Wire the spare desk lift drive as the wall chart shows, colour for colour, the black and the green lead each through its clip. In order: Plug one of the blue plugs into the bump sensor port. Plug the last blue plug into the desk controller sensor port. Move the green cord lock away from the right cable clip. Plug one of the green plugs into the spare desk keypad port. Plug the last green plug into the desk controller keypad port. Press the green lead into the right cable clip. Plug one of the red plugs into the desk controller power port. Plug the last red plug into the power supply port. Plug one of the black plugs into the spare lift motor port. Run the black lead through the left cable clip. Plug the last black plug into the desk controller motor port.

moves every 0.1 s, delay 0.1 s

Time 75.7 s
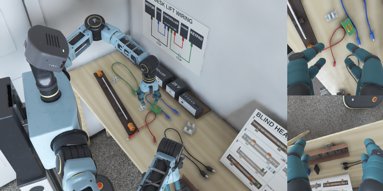C547 R521740362500600500464500593112t519434631i519566631m481566631r481434631e482684296 L507752477500600500598500521053t519535634i519466634m481467634r481534634e446677519

hold
hold
hold
Li500499500
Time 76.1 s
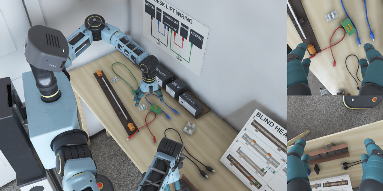C547 R521740362500600500464500593112t519434631i519566631m481566631r481434631e482684296 L507752477500600500598500521112t519565631i519435631m481436631r481564632e446677519

Lr500501500 B504501501
B513504502
B523507504
B525508505
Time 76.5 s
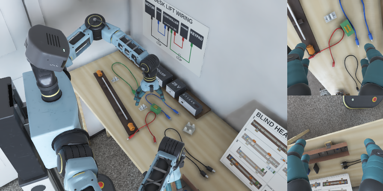C547 R522740363500600500463500593112t519434631i519566631m481566631r481434631e484684298 L508751478501600500598499521112t519566631i519434631m481434631r481566631e447677521

B518506504
hold
hold
hold
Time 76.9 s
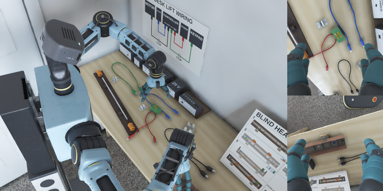C547 R530740370500600500462500593112t519434631i519566631m481566631r481434631e491684303 L514752486500600499597500522112t519566631i519434631m481434631r481566631e452677526

hold
hold
hold
hold
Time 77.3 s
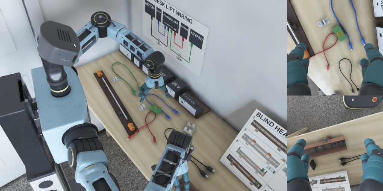C547 R530740369500600500462500593112t519434631i519566631m481566631r481434631e490684303 L514752485500600500597500522112t519566631i519434631m481434631r481566631e452677526

hold
hold
hold
hold
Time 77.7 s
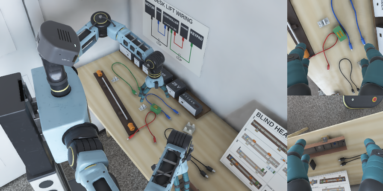C547 R529740369500600500462500593112t519434631i519566631m481566631r481434631e490684303 L513752485500600500597500522112t519566631i519434631m481434631r481566631e452677526

L503507500503495501500t500494500i500506500m500507500r500494500
L508515499507488502500t500488500i500512500m500513500r500488500
L514527498511480504500t500488500
L521535497515474505500t500489500i500510500m500512500r500489500
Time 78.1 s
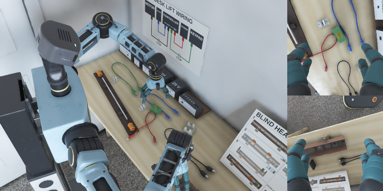C547 R529740369500600500462500593112t519434631i519566631m481566631r481434631e490684303 L515754485498600504596501529100t519557631i519442632m481442631r481558632e454677524

L526542497516471507500t500489500i500510500m500512500r500489500
L529545497515472507500t500489495i500510499m500512495r500489498
L528541498511479505500t500489489i500510495m500512489r500489493
L525534498t500483482i500511488m500517482r500488486
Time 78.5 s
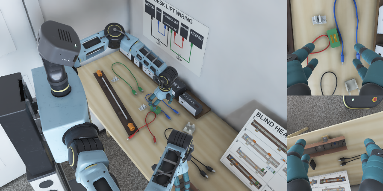C547 R530740369500600500462500593112t519434631i519566631m481566631r481434631e490684303 L523767484487598517583502556074t519543629i519453631m481456629r481546631e467683512

L516522499t500486485i500517482m500514484r500484483
L508512500502498499500t500489489i500514484m500511488r500487485
Lt500492494i500511488m500509492r500490489
Lt500492497i500508493m500508496r500492494
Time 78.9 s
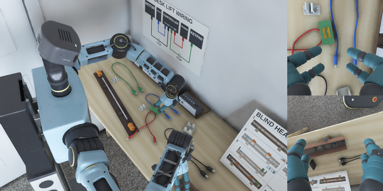C547 R529740369500600500462500593112t519434631i519566631m481566631r481434631e490684303 L528774484484597520579501561043t519528612i519469617m481471613r481531616e473691503

Lt500498499i500508496m500505498r500491497
Lt500496499i500505498m500505499r500497498
Li500502499r500496499
Li500503498m500503498r500497498
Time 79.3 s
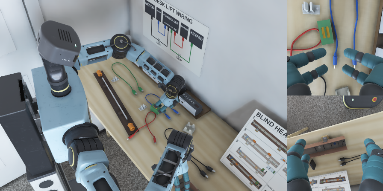C547 R529740369500600500462500593112t519434631i519566631m481566631r481434631e490684303 L528775484484597521579500562028t519522610i519478610m481478609r481522610e473691502

Lt500499500i500503500m500501500r500497500
Lt500497499i500506498m500505498r500495498
Lt500500501i500502500m500500501r500499500
Lt500500501
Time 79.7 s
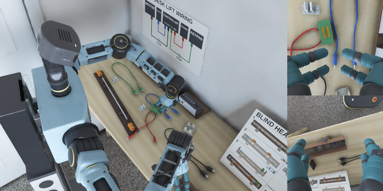C547 R529740369500600500462500593112t519434631i519566631m481566631r481434631e490684303 L528775484484597521579500562020t519518609i519482608m481482608r481518608e473691502

Lt500501500i500499501
Lr500501501
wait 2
L500507501
L500515500500501501500
L501526500501502501500
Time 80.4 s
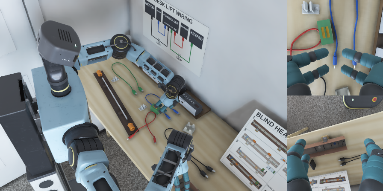C547 R529740369500600500462500593112t519434631i519566631m481566631r481434631e490684303 L528775484484597521579500562021t519519609i519481609m481481609r481519609e473691502

L501533499501502501500
L501532500501502500500
L500528500
L499522500
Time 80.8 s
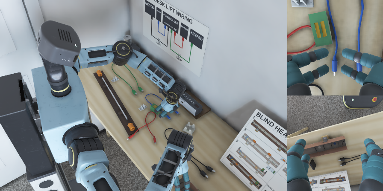C547 R530740369500600500462500593112t519434631i519566631m481566631r481434631e490684303 L529785484483596522580500560021t519519609i519481609m481481609r481519609e475697499

L499518500
hold
Lt500495500i500505500m500504500r500496500
Lm500504501r500496501
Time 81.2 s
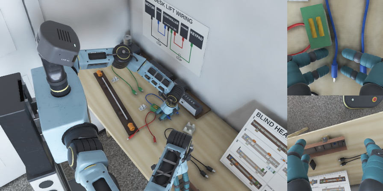C547 R529740369500600500462500593112t519434631i519566631m481566631r481434631e490684303 L529789484484596522580500560021t519519609i519481609m481482607r481518608e475701497

Li500505500m500503502
L498506501t500495500i500505500m500503502r500497502
Lt500495500i500505500m500503502r500497502
Lt500495500i500505500
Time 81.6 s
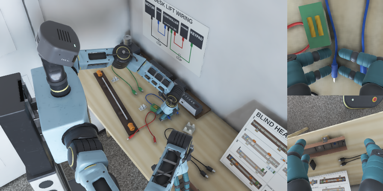C547 R529740369500600500462500593112t519434631i519566631m481566631r481434631e491684303 L530789484485596521580500560009t519512609i519487609m481486606r481513607e475701497

Lt500495500i500505500m500502503r500498503
Lt500495500i500505500m500497503r500503503
Lt500496500i500505500
Lt500500499i500501498m500500501r500500501
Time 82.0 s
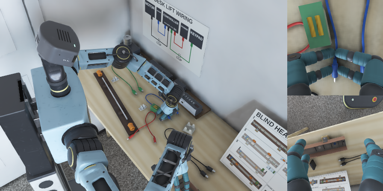C547 R529740369500600500462500593112t519434631i519566631m481566631r481434631e491684303 L530789484485596521580500560000t519506609i519493609m481488606r481512606e475701497

Li500501498
Lm500500502
hold
Lt500498498i500503497m500503500r500497500
Lt500496497i500506495m500505498r500495498
Lt500498499i500504497m500504500r500496500
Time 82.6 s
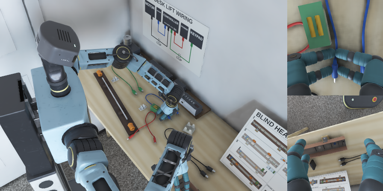C547 R529740369500600500462500593112t519434631i519566631m481566631r481434631e491684303 L529790484485596521580500560000t519507608i519494608m481488605r481512606e475701497

Lt500501501i500500501m500499503r500501503
Li500499501m500499503r500501503
hold
L498503501
L498500501t500496497i500507495m500505499r500495499
L498496501t500492493i500513489m500511494r500489494
L498492501t500490491i500515486m500514490r500486490
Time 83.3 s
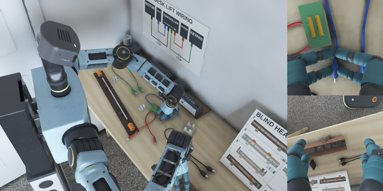C547 R529740369500600500462500593112t519434631i519566631m481566631r481434631e491684303 L530790484484596522580500560000t519506607i519494607m481489606r481511606e475701497

L498487501t500494495i500510491m500510493r500490493
L498476501t500498498i500504496m500506497r500494497
L497465501500498500500t500501500i500499499m500501500r500499500
L492457505498490499500t500503501i500496501m500498501r500502501
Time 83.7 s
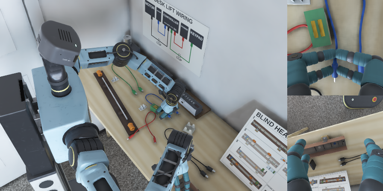C547 R529740369500600500462500593112t519434631i519566631m481566631r481434631e490684303 L529785484484596522580500560000t519506606i519495607m481489607r481511607e475699498

L487453511496480497500t500503502m500499501
L482456516494470495500t500502501
L479461519494464493500t500496498i500505496m500507496r500493496e473470540
L477465520494461492500t500491493i500512490m500513490r500487490
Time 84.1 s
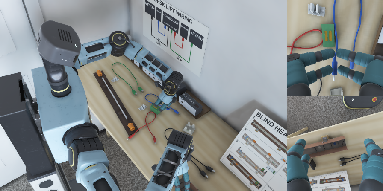C547 R529740369500600500462500593112t519434631i519566631m481566631r481434631e490684303 L526772487484598515566499575001t519509608i519492607m481488608r481512607e471690506

L476467519494460492500t500490492i500514488m500514488r500485488
L476467519495459492500t500499503i500500504m500501505r500499505
L478468518496460491500t500500503i500498504m500499506r500501506
L480472516497464492500t500501503i500498504
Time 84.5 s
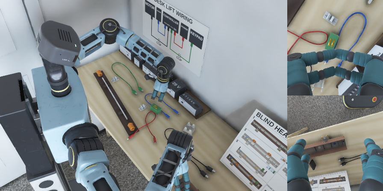C547 R529740369500600500462500593112t519434631i519566631m481566631r481434631e490684303 L519761492490599504529499596000t519506608i519494607m481494606r481506606e461681519

L484477512498471493500t500502500i500498501m500499501r500501501
L489485508498480496500t500500499i500500499m500501499r500499499
Lt500498497i500504496m500504496r500496496
Lt500493494i500511491m500511491r500489491
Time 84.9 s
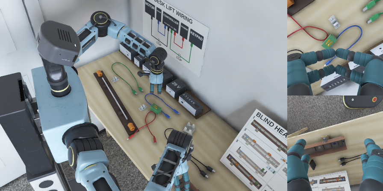C547 R529740369500600500462500593112t519434631i519566631m481566631r481434631e490684303 L515755496497600500500500600000t519508609i519493608m481493609r481507609e451677526

L499499500500499500500t500489491i500515486m500516486r500484486
L499500500t500493494i500510491m500511491r500489491
Lt500497497i500505496m500506495r500494495
L499501500500501500500t500499499i500502498m500503497r500497497
L502505497500506500500t500504500i500497500m500498499r500502499
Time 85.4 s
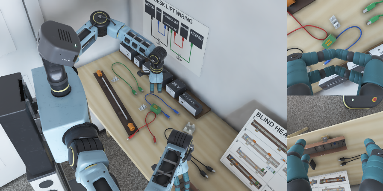C547 R529740369500600500462500593112t519434631i519566631m481566631r481434631e490684303 L515754496497600500497500600000t519506607i519495606m481495607r481505607e450677527

L506511493500513500500t500511502i500488502m500490501r500510501
L512520487500522500500t500515502i500483503m500485502r500515502
L517526483500529500500
L520531480500533500500i500492501m500492501
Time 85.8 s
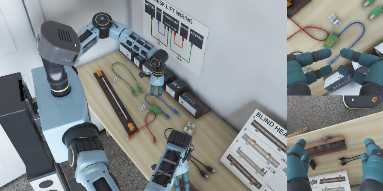C547 R529740369500600500462500593112t519434631i519566631m481566631r481434631e490684303 L517758494496600500512500599019t519518609i519483609m481484609r481515608e452678525

L521532479500535499500t500501500m500497500r500503500
L521533478500536499500i500501500
L522533478500536499500t500499500i500501500
L519529480500532499500t500499500m500501500r500499500
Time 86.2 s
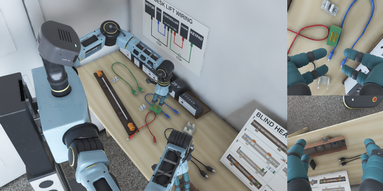C547 R529740369500600500462500593112t519434631i519566631m481566631r481434631e490684303 L524768487496600501547501588026t519521609i519479609m481479609r481520609e461684519

L516523484500526499500t500499500i500501500
L510515490500517498500t500499500
hold
L501503498t500499500i500501500m500501500
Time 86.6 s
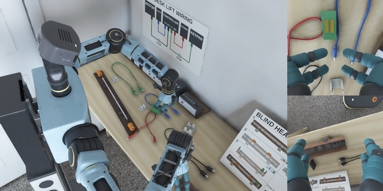C547 R530740369500600500462500593112t519434631i519566631m481566631r481434631e490684303 L529775483497600502569501572024t519520609i519480609m481480609r481520609e467690513

hold
hold
L498507501500501500500
L498515502t500498499i500503499m500503499r500497499
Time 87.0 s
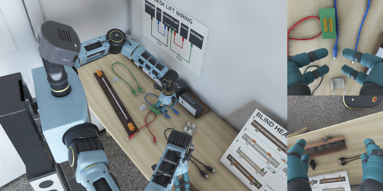C547 R529740369500600500462500593112t519434631i519566631m481566631r481434631e490684303 L530776482498600502571500571023t519519609i519481609m481481609r481520609e467691512

L497526504500502500500t500499500i500501500m500500501r500499500
L496533504500503500500t500498499i500503499m500503499r500497499
L497532504t500500501i500500501m500500501r500500501
L497528502t500498499i500503499m500503498r500497499
